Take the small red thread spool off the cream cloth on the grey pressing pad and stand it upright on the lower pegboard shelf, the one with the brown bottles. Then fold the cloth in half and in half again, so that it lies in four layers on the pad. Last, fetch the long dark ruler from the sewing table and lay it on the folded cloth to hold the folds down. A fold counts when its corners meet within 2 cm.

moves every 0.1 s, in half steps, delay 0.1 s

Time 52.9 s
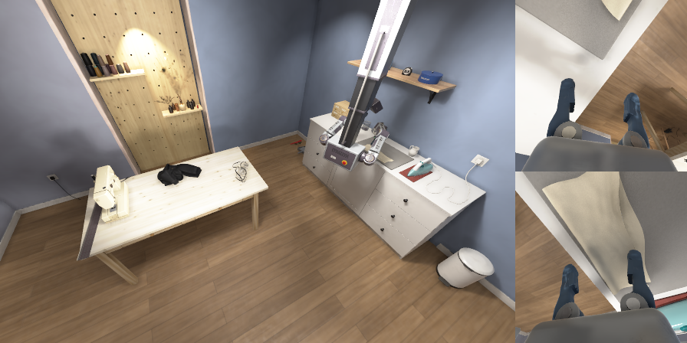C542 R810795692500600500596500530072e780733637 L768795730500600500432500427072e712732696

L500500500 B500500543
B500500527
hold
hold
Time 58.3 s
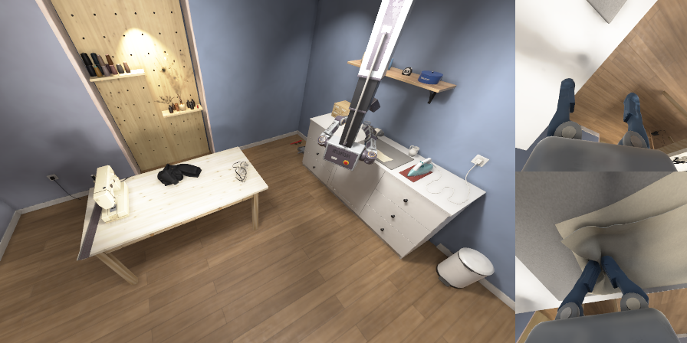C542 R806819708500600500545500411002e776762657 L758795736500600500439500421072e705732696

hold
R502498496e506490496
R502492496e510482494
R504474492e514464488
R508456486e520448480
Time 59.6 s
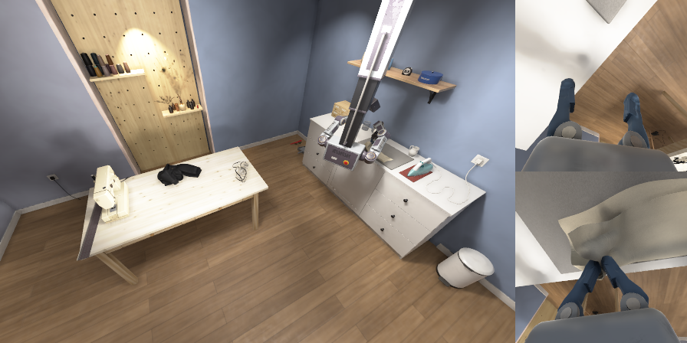C542 R812797696494599512545513411002e794736634 L758795736500600500439500421072e705732696

R536464424526500514500
R538470424526500514500
R536478428524500512500
R530482438520500512500
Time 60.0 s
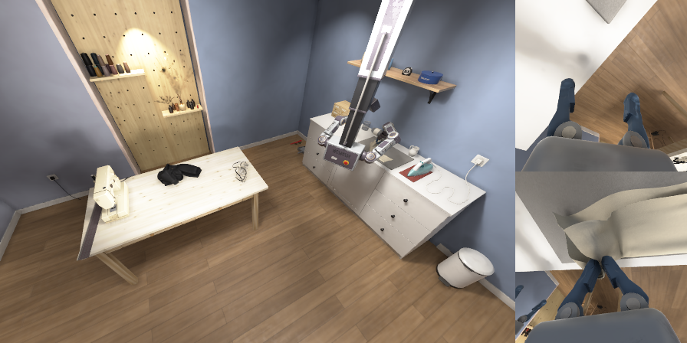C542 R818791684488596526543529414002e805734614 L758795736500600500439500421072e705732696

R520488456514500508500
R512492472
R506496486
hold
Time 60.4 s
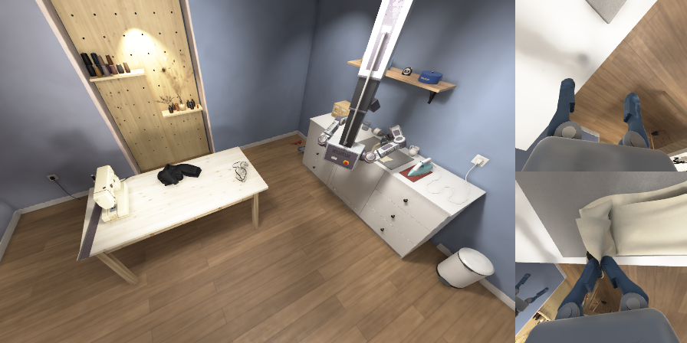C542 R822789677484593533542537417002e807736605 L758795736500600500439500421072e705732696

hold
hold
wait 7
R498502506
R494504512498500498500
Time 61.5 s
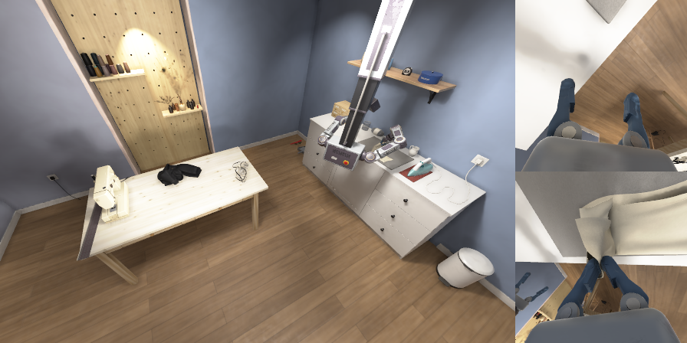C542 R822789676484593533542537417002e807736605 L758795736500600500439500421072e705732696

R486508528492500496500
R478512544484500492500
R470516562478500490500
R466518572476500488500
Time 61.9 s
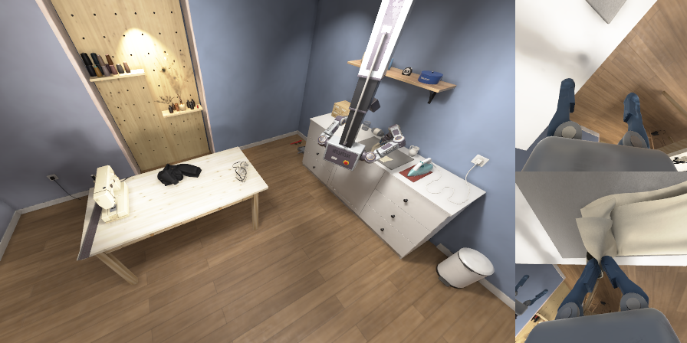C542 R820790681486595528542531415002e804734614 L758795736500600500439500421072e705732696

R462524574474500488500
R464530572476500488500
R464540568478500488500
R468552564480500488500
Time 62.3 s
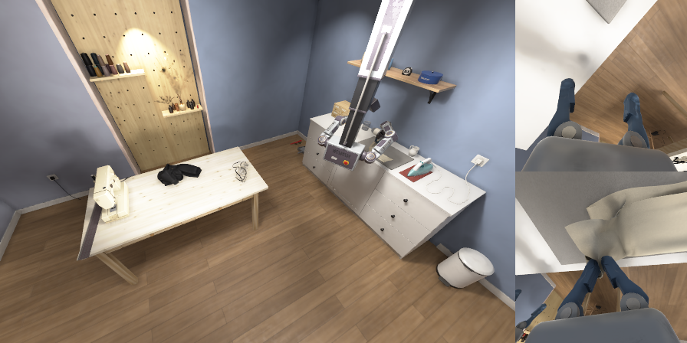C542 R814794692492599514544516412002e794735634 L758795736500600500439500421072e705732696

R470560558480500488500
R474566554482500490500
R476564548484500492500
R480562540488498492500
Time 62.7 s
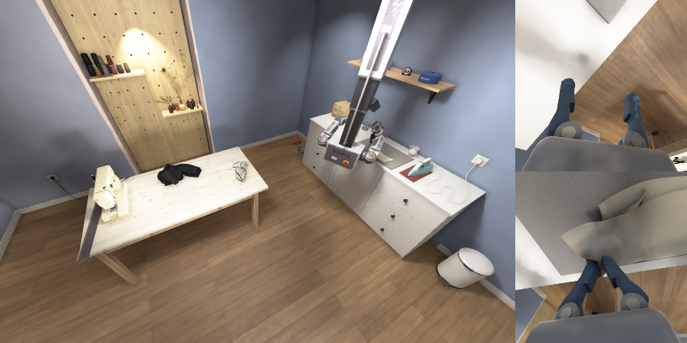C542 R809804702498600503544504411002e783744649 L758795736500600500439500421072e705732696

R484558532492498494500
R488554524494500494500
R492546518496500496500
R496538512
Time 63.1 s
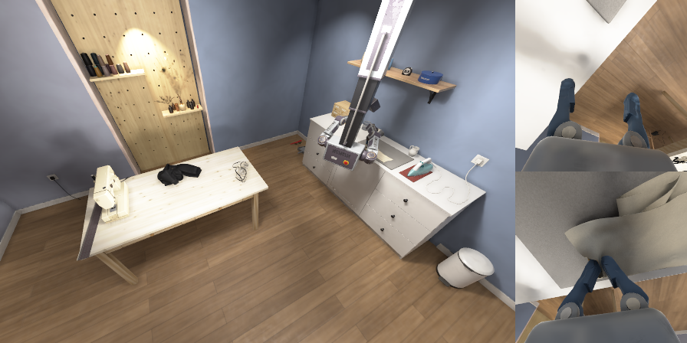C542 R806813707501600498545498411002e778752655 L758795736500600500439500421072e705732696

R498528506
R500516504500500500510
R498508506
R496502512500500500522
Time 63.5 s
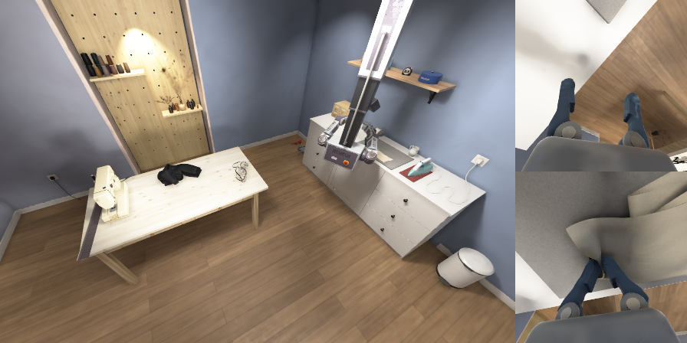C542 R806817708502600497545497411003e777755656 L758795736500600500439500421072e705732696

R492502516
R492500516500500500524
R492500516
R492500516
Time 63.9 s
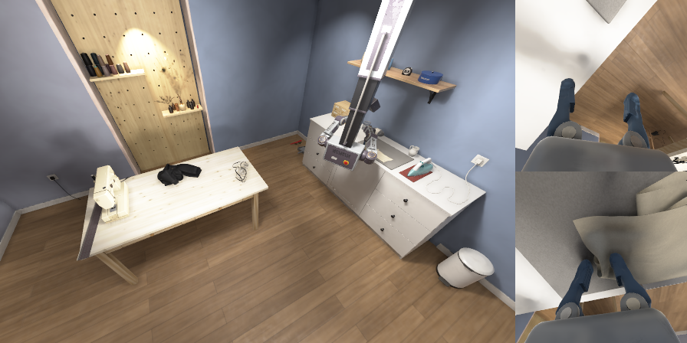C542 R805817710501600497545497411034e775758657 L758795736500600500439500421072e705732696

hold
hold
hold
hold
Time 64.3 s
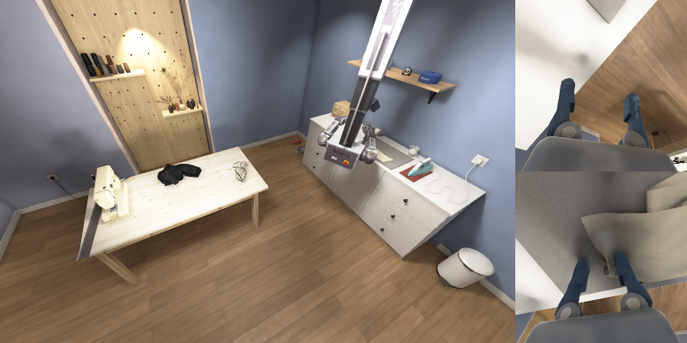C542 R804817712501600497545497411036e774759658 L758795736500600500439500421072e705732696

R500492500500498500500
R500482500500496500503
R500464500500488500500
R500448498500480500506
R500448496500470500500
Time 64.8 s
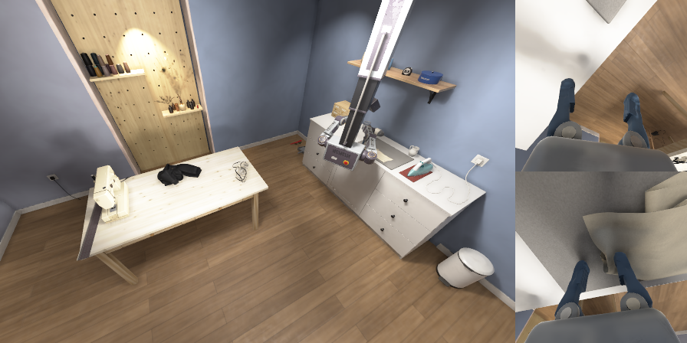C542 R804814712502600497548497412042e774756657 L758795736500600500439500421072e705732696

R500456492500462500503e500464490
R500470490500456502500
R498478488500452502504
R498482486500450502500
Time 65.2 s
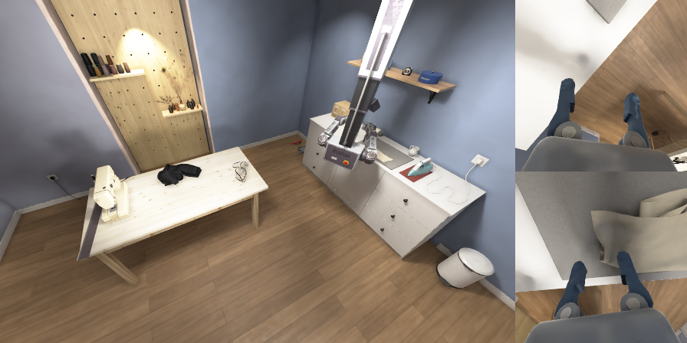C542 R804807711502600498565497424047e774750655 L758795736500600500439500421072e705732696

R498482486500450502504
R500482486500450502500
R500482486500450502503
R500484486500450500500
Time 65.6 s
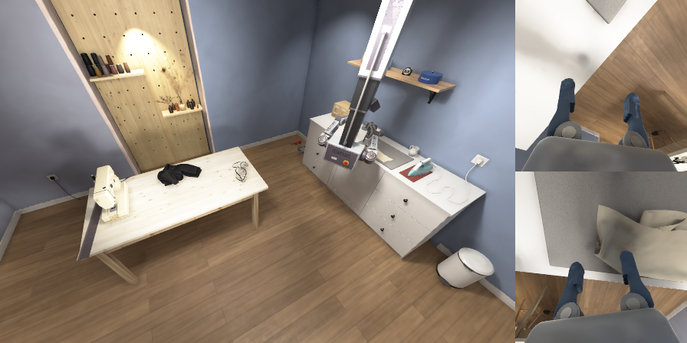C542 R804804709502600498584498445055e776744652 L758795736500600500439500421072e705732696

R498484486500450500504
R498484486500452502500
R498484486500452502504
R500482486500450502500
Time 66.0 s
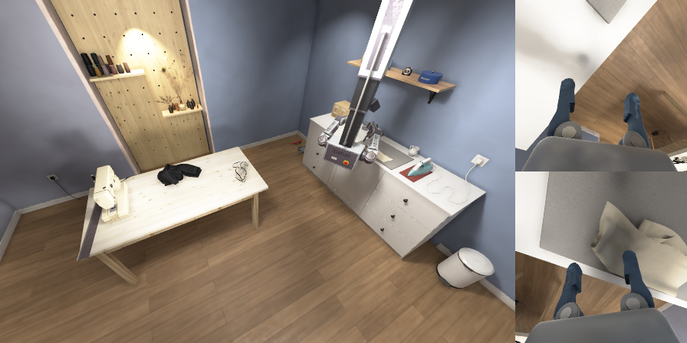C542 R803802707502600499595498470061e776739649 L758795736500600500439500421072e705732696

R500484486502450502503
R500484486502450502500
R500484486500452502504
R500484486500450502500
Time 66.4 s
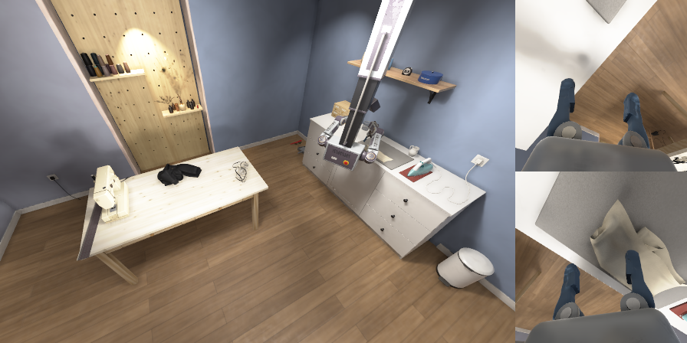C542 R803799704501600500600499498068e777734645 L758795736500600500439500421072e705732696

R498482486500450500500
R498482486500452500500
R498484486500454500500
R500488490500464502500
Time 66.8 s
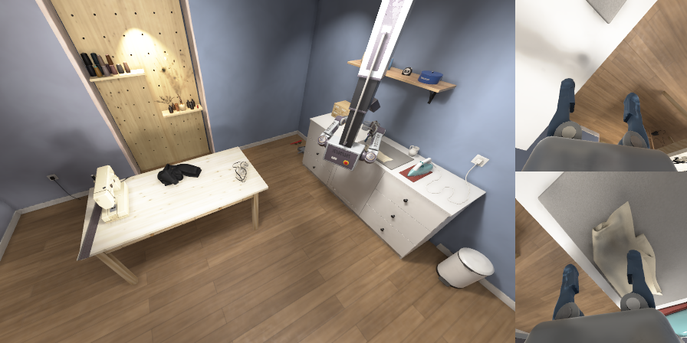C542 R803797702501600500597499525071e777730643 L758795736500600500439500421072e705732696

R500492494500474502500
hold
R500498498
hold
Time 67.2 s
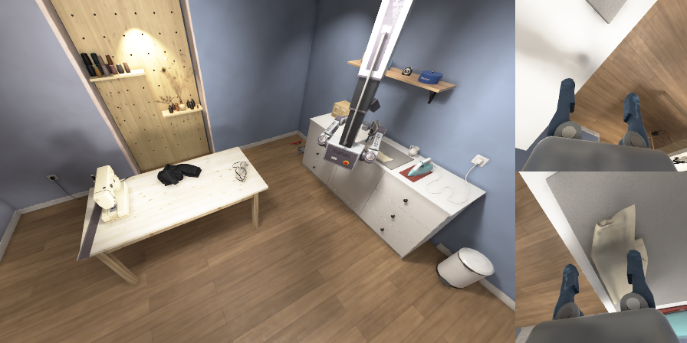C542 R803795701500600500592500539071e777729642 L758795736500600500439500421072e705732696

hold
hold
B500500499
B500500492
B500500478
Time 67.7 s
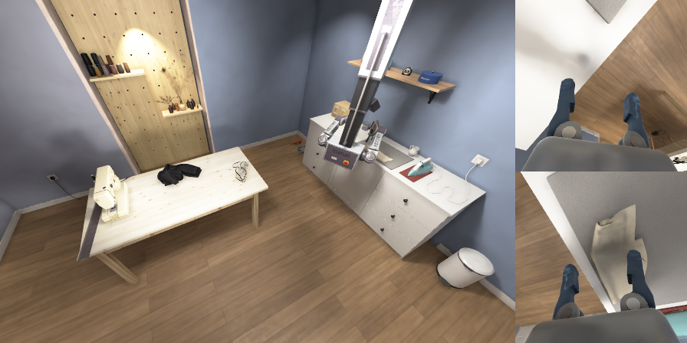C542 R803795701500600500592500539071e777729641 L758795736500600500439500421072e706732696

B500500462
B500500448
B499500437
B499500429
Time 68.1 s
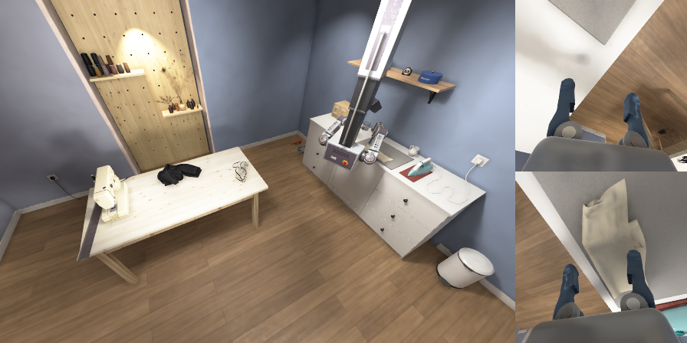C542 R812795688500600500596500527071e779729631 L771795728500600500430500429072e716732695

B500500426
B500500427
B500500432
B499500441
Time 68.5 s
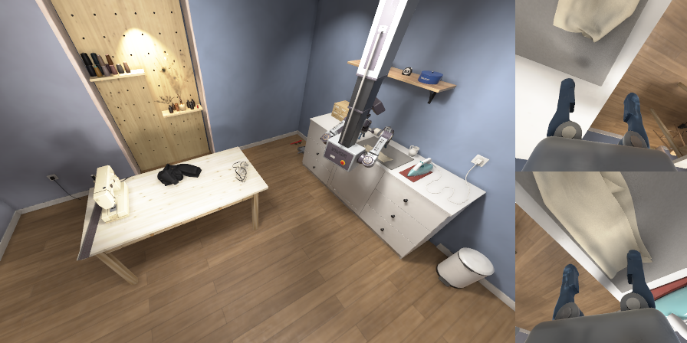C542 R823795663500600500600500507071e779729614 L792795711500600500416500445072e731732690

B500500453
B500500467
B500500483
hold
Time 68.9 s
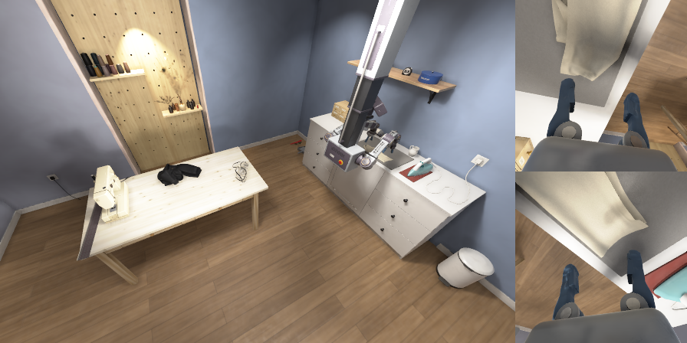C542 R827795648500600500600500494071e777729606 L802795699500600500410500456072e737732687

hold
hold
hold
hold
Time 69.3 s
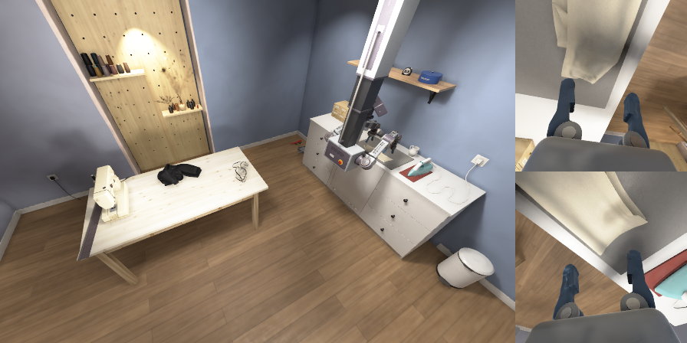C542 R827795648500600500600500494071e777729606 L802795699500600500410500456072e737732687

hold
R502502502500498500489
R506506506500492500478
R516518512500482498500
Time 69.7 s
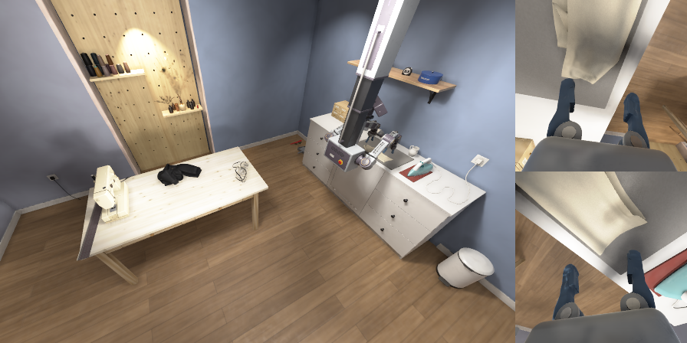C542 R828796648500600500600500495067e777730607 L802795699500600500410500456072e737732687

R526528520500472496470 L500500500500500500477
R534538526502462496500 L506506504
R538542532502456496476 L514514508502500498460
R542544534502454494500 L532534520502500494460
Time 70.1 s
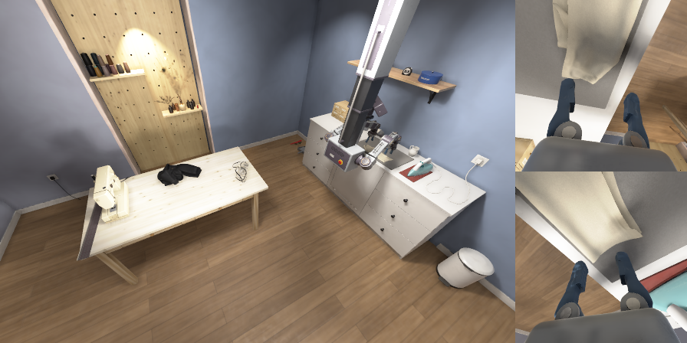C542 R832801651501600500599499513032e780736610 L803796699500600500410500456066e738733687

R544546536502452494500 L552552530504498490460
R542548534502454494500 L566570540506498488500
R540552532502460496500 L572580542506498488500
R532556524502470496500 L560582536506498490500
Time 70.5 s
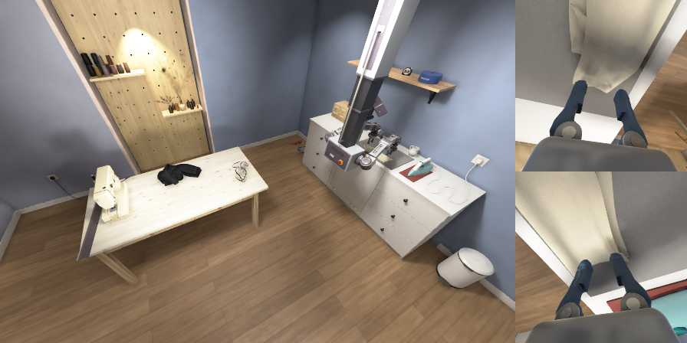C542 R839808657503600502593496537026e784748615 L812805705505600503411506455031e744745688

R524560516500480496500 L544578526
R516554510 L526564516
R508542506 L514550508
R504526504 L508532504
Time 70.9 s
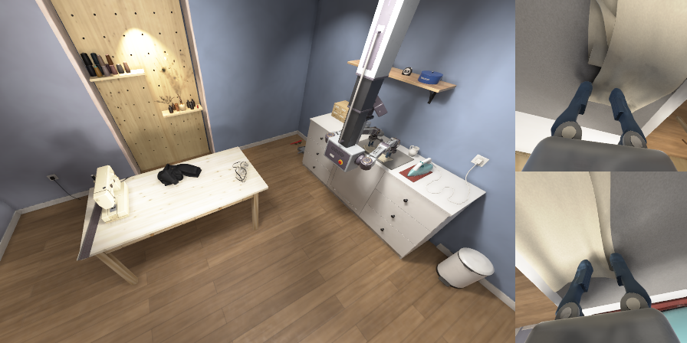C542 R842817659505600502589495545026e786758617 L817816708508600504411509455026e748760689

R502514502502500500500
L502508500
hold
R500504500
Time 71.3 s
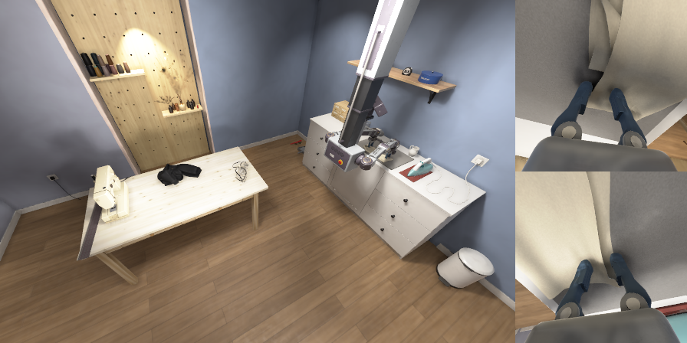C542 R842818659504600503589495545027e786759617 L818818708508600504411509455026e749762689

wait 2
R498502500 L498504498
R494504498498500502500 L496504498498500502500
R490504494 L490504494496500506500
R484504492498500504500 L484506492494500510500
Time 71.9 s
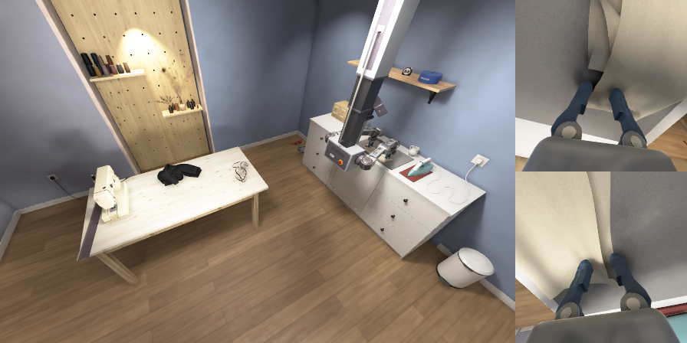C542 R842818659504600502589496545026e786759617 L818818708507600504411508455026e749762690

R478504490498500506500 L480506490494500514500
R478504488496500506500 L478506490494500514500
R480504490 L482506490494500512500
R484504492498500504500 L484504492494500510500
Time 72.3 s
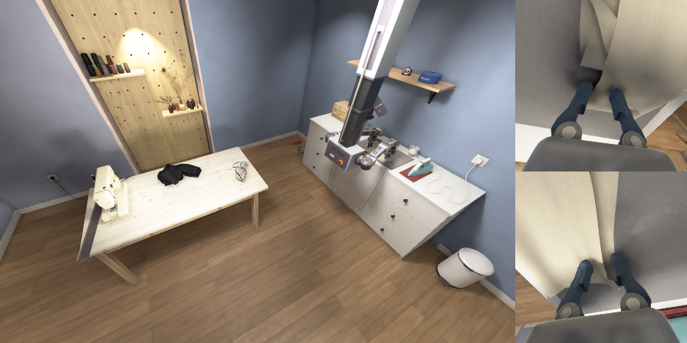C542 R839819658502600501589498545026e786755616 L815819707500600500411500455026e749764690

hold
hold
hold
hold
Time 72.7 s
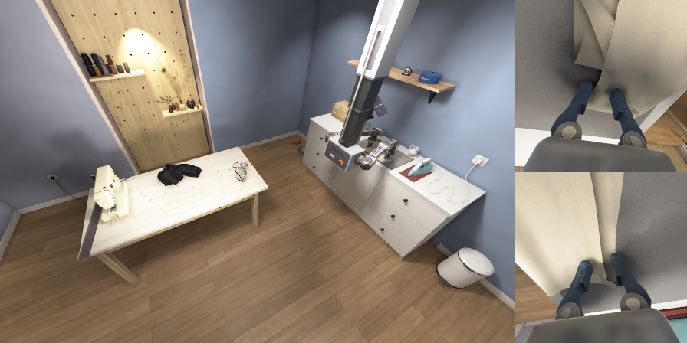C542 R838819657500600500589499546026e785754616 L814819706498600499411497455026e749765690

R496504498500500500490 L494504498500500500490
R492504496500500498490 L492504496500500500490
R490504494502500498490 L490504494500500500490
R488504494 L490504494500500500490
R490504494500500498490 L490504494500500500492
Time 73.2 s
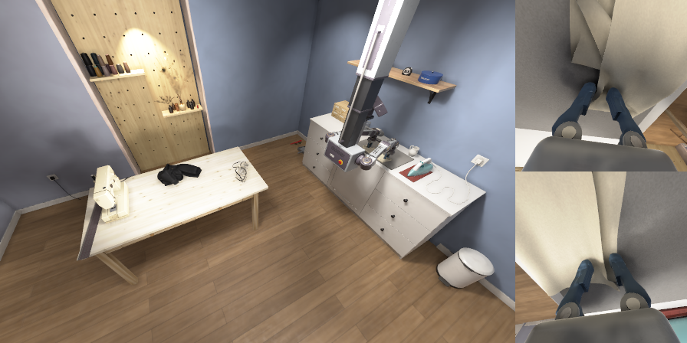C542 R837819657501600501589499546018e785751615 L813819706498600499411497455015e748761690

R490504494500500500492 L490504494500500500493
R490504496500500500494 L490504494500500500495
R494504496 L492504496
hold
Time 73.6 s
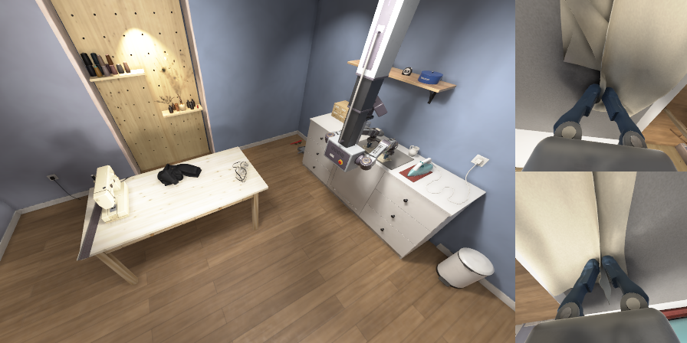C542 R836819656501600501589498546003e784749615 L811819705497600499411497455002e748757690

hold
R496502498
hold
hold
hold
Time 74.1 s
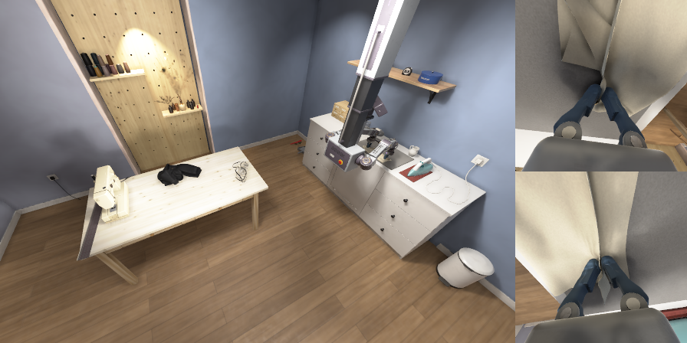C542 R835819656501600501589498546003e784748615 L811819705498600499411497455002e748756690

hold
R498500498 L496500498
R498496498 L496496498502500498500
R496484498500500498500 L496486498
R496470498500500498495 L496470498502500494500
R498448500502500496500 L496448498504500492500
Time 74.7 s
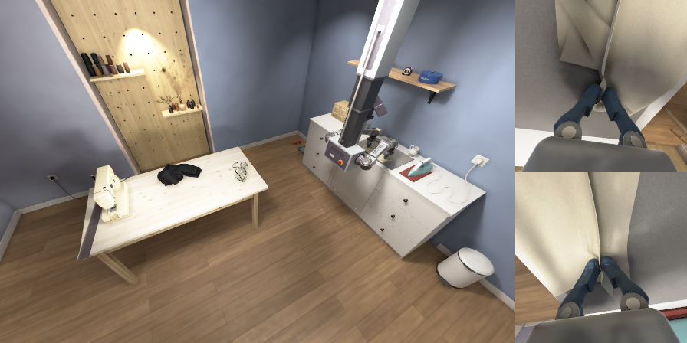C542 R835818655502600501589498546002e783746615 L810818705498600499411498455002e747753689

R500430500504500492500 L496430498506500488500
R502412502506502488500 L498412498508500484500
R504400502510502482500 L502400500510500478500
R508390504512500476500 L508388504512500474500
